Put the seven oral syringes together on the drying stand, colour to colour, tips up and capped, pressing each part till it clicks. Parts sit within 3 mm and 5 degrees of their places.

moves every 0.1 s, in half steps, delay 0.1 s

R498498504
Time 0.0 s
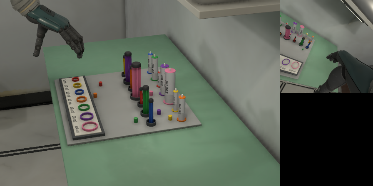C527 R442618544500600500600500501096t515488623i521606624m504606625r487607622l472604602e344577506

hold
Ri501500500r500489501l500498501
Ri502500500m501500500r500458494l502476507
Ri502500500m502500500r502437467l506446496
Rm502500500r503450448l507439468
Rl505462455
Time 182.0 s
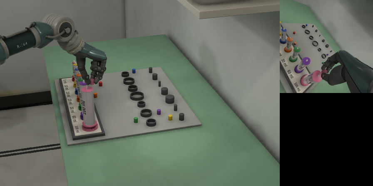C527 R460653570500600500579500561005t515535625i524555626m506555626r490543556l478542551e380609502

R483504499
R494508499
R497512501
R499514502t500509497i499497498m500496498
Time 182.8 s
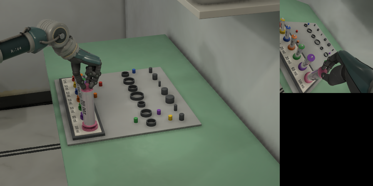C527 R457656569500600500579500561005t515536624i524555625m506556626r490543556l478542551e376611501

hold
Rt500506498i499497499m500496498
Rt500502500i500499500m500499500
R499502502t500499500i500501500m500501500
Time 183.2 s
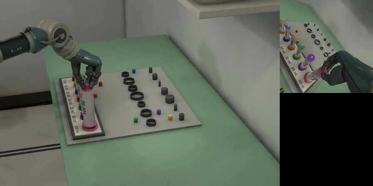C527 R457656569500600500579500561005t515535624i524556625m506555626r490543556l478542551e376611501

Rt500499500i500501500m500502500
Rt500499500i500502500m500502500
Rt500498500i500503500m500503500
R497496503501502498500t500495500i500506500m500507500r500499501l500499501
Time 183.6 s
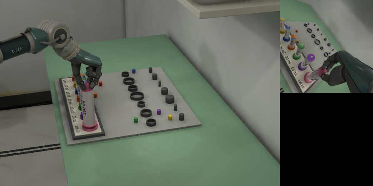C527 R457657569500600500579500561010t515533625i524558625m506558626r490543556l478542551e376611501

R497480503505502493500t500493500i500508500m500508500r500497503l500498504
R494466499507500488500t500496500r500498506l500499503
R487468484510500487500l501499505
R480482472510500487500i499501500r500500503
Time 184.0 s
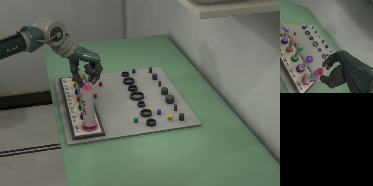C527 R457653569506600504579493561023t515527625i524566625m506566626r490540560l478540554e374610501

R482494475m500500499r500500502l501499504
R490500487r500500502l500500502
R496508498r500500502l500500502
R497516501r500500502
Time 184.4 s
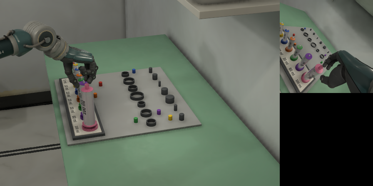C527 R454651565510599507579487560024t515527625i523566625m506566625r490540564l479539559e365611499

R497520501r500500502
R496522500
R496526498
R496534498
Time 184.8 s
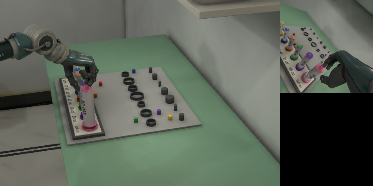C527 R454654565511599508579486560024t515527625i523566625m506566625r490540566l479539560e364611499

hold
R496532498i501501502
hold
hold
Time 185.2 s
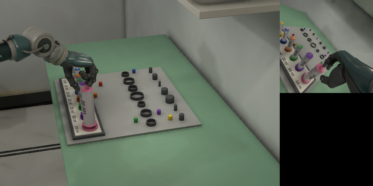C527 R454654565513599509579484560023t515527625i524566624m506566625r490540566l479539560e363611499

R498514499
R498494499492498508500i500501502
R504474502492496508500
R508462506493496506500
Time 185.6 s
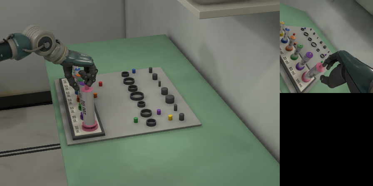C527 R454653564510599508579487561024t515527625i524567627m506566625r490540566l479539560e363612499

R528478512496496505500i500499499
R547510516497496503500
R569538521497496503500
R579552528497498503500
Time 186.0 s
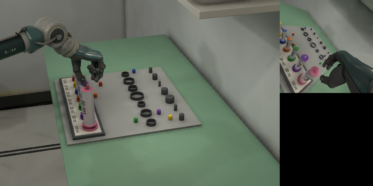C527 R462651566507600505577491563024t515527625i524566626m506566625r490540566l479539560e372611500

R584556536497498503500
R582556542497498503500e593502538
R580556546497496503500e590500543
R579556545
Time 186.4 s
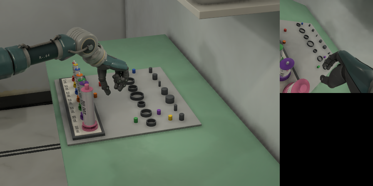C527 R479663573503600503576495565024t515527625i524566626m506566625r490540566l479539560e391613507

R578556547497498501500
R577556549497498501500
R578556551497498501500
R578556551497498501500
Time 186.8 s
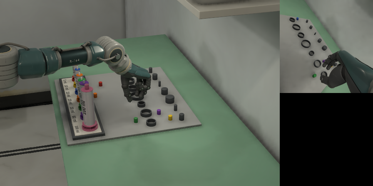C527 R495675582501600502575498567024t515527625i524566626m506566625r490540566l479539560e408615518

R574552550497498501500
R565548546
R550536535e541522561
R534524523
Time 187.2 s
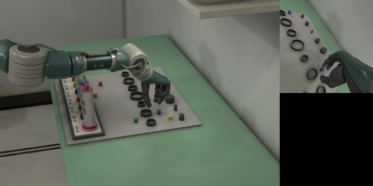C527 R510686591500600500574500568024t515527625i524566626m506566625r490540566l479539560e422622533

R515510511499500497500
hold
hold
hold
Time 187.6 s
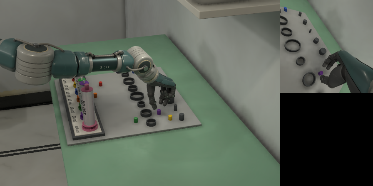C527 R514688593500600500574500568024t515527625i524566626m506566625r490540566l479539560e425624539

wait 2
R498506504
R497512503
R497522503
R497524501
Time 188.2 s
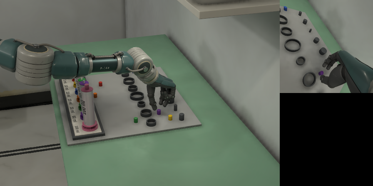C527 R514690593501600500574500568024t515527625i524566626m506566625r490540566l479539560e425624539

R497522501
R499516502
hold
R497502503
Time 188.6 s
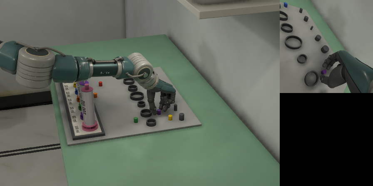C527 R514694593501600500574500568024t515527625i524566626m506566625r490540566l479539560e426627540

hold
Rt500506500i500494500m500496501
hold
Rt500506500i500493500m500495500
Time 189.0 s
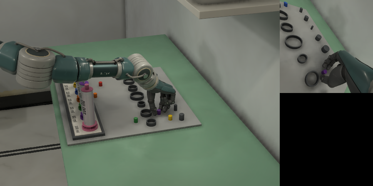C527 R514694593501600500574499568018t515530625i524563626m506564626r490540566l479539560e426627540

Rt500505500i499493500m500494500
Rt500505500i500493500m500494500
Rt500505500i500493500m500494500
Rt500503499i500497499m500498499
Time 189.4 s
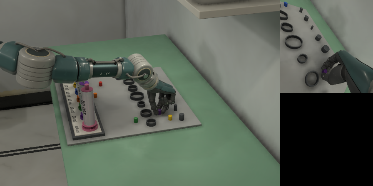C527 R514694593501600500574499568007t515535625i524556626m506558626r490540566l479539560e426627540

R497500501t500508497i498496498m500497498r500500499l500500499
Rt501513495i498496497m500496497r500500497l500500497
Ri498495497m500495497l501500497
Rt501512496i499494498m500493497r500500497
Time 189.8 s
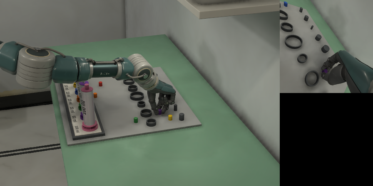C527 R514695593501600500574500568005t515537624i524555626m506558626r490540564l479539558e426627540

Ri499493498r500500497l501501498
Rl500500498
Rr500500497l500500498
Ri498495498r500500497l500500498
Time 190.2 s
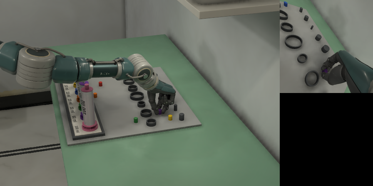C527 R514695593501600500574500568004t515537624i524554626m506558626r491540561l479540555e426627540

R493488501
R487470499500502500500r499501498l500501498
R467450495500504500500
R439438491500504500500e466456442
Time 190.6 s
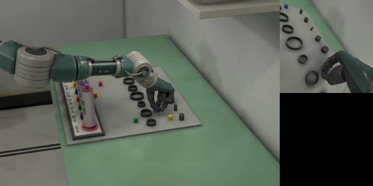C527 R512691593501600500574500567004t515537624i524554626m506558626r490540558l479540553e425626538

R414434487500504500500r500501499l500501499e454452430
R401434488500504500500e442456427
R397436491499504502500e441466435
R398436493499504502500m500492496r500502499e440466442
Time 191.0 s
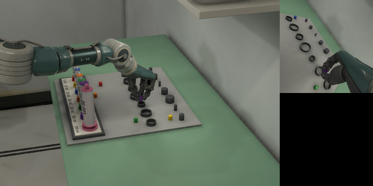C527 R495678590501600500576499565004t515537624i524554626m506558626r490541557l478541552e416617525

R400436494499504502500
R398436493499504502500
R401438492499504502500
R403440493499504502500
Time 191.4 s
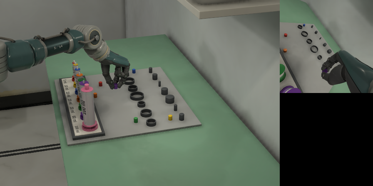C527 R475665589501600500578499562004t515537624i524554625m507558626r490543556l478542551e403610514

R419448496
R440462498
R465478500
R485490500
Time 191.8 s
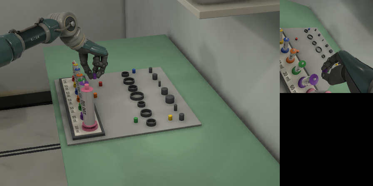C527 R460656587501600500579499561004t515537624i524554625m507558626r490543556l478542551e392608507

R493496501500500500500
hold
hold
hold
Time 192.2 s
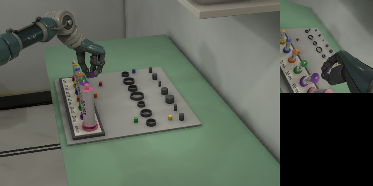C527 R459655587501600500579499561004t515537624i524554625m507558626r490543556l478542551e390608507

R491500501
R481500498
R471500496
R467502496
R472504499
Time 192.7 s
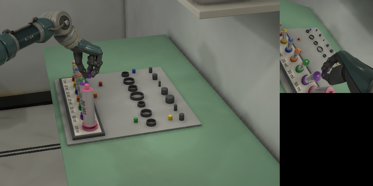C527 R456655587501600500579499561004t515537624i524554625m507558626r490543556l478542551e388608505

R482504501
R492508503t502511496l500500499
R497512501
R497514501
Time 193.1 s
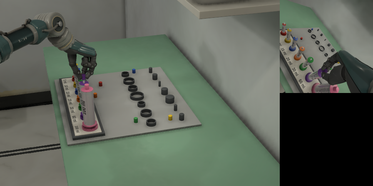C527 R453656586501600500579499561004t515537624i524554625m507558625r490543556l478542551e385609504

R497512501
hold
hold
hold
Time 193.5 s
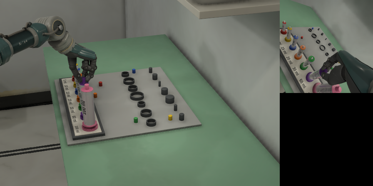C527 R453659586501600500579499561004t516537624i524554625m507558625r490543556l478542551e385610504

R499500502t501509498i499497499m499494498
R499502502t500503499i500499499m500498499
Rt500499500i500501500m500501500
R497500503t500499500i500501500
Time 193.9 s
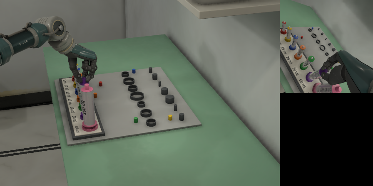C527 R453659586501600500579499561005t516536624i524554626m506558626r490543556l478542551e385610504

Rt500499500i500502500m500502500
R497496503t500498500i500502500m500503500
R497482501504500495500t500494500i500507500m500506500r500499501l500499501e485490495
R496466498509500489500t500493500i499510500m500507500r500499502l501497503
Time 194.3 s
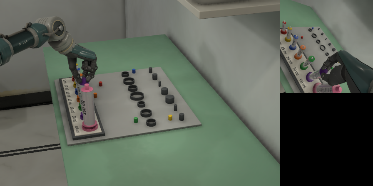C527 R453659586501600500579500561009t516534624i524556625m506560626r490543556l478542551e385610504

R489466484511500485500t500495500m500504500r500498506l500499504
R483480473510500487500i500504500r500499504l501499503
R485496474l501500505
R493502486t499500500r500498503
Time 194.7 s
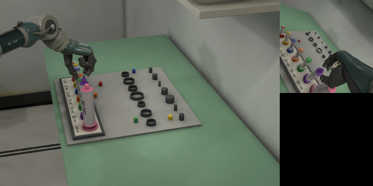C527 R451653583509599506579489561023t516528624i523566625m506566626r490541561l478540554e376609501

R499508497500500500500r500498503l500500504
R499514502r500499503l500500502
R495520502
R496522500r500501501
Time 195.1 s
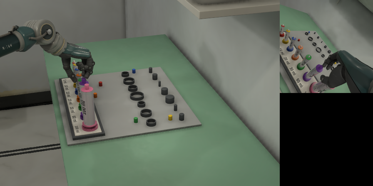C527 R451655581510599507579488560023t515528624i524566625m506566626r490539564l478539559e373610501

R496526500r500501501
R496532498r500501501
R496532498
hold
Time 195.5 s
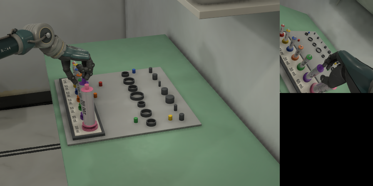C527 R451656581512599509578485560024t515528624i524566625m506566626r490540565l479539559e373611500

hold
R496538498
R495542496
R495542496i500499502
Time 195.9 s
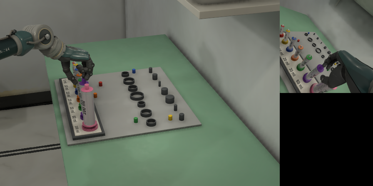C527 R451657581513599510578483560024t515528624i524566624m506566626r490540566l479539559e372611500

hold
hold
hold
R496522498i499497501
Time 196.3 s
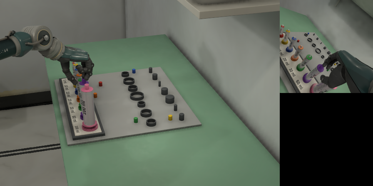C527 R451657581514598511578482560024t515528624i524567626m506566626r490540566l479539559e371611500

R498500499489500510500
R502478501489500510500i499496500
R509462504492500509500
R528476510493500506500i500499499
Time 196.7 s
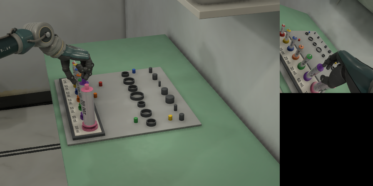C527 R451655580510599507579488560023t515528624i523565627m506566626r490540566l479539559e373611500

R550510515493500506500i501501499
R573544518496500505500
R586560518496500505500e578500531
R593566512497500503500i500501500
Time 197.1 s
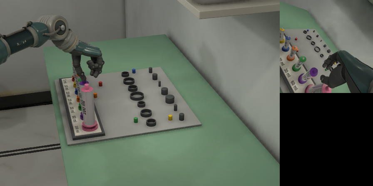C527 R460656582505600504579493561023t515528624i524565625m506566626r490540566l479539559e385610504

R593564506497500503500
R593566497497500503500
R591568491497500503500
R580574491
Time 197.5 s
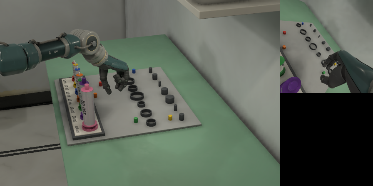C527 R479669583502600501579498561023t515528624i524566625m506566626r490540566l479539559e400612512

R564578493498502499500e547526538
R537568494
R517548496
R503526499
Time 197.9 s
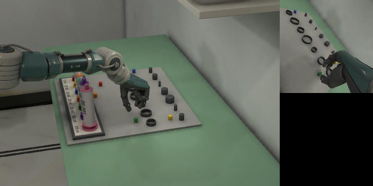C527 R493685581500600500579500561023t515528624i524566625m506566626r490540566l479539559e410617519

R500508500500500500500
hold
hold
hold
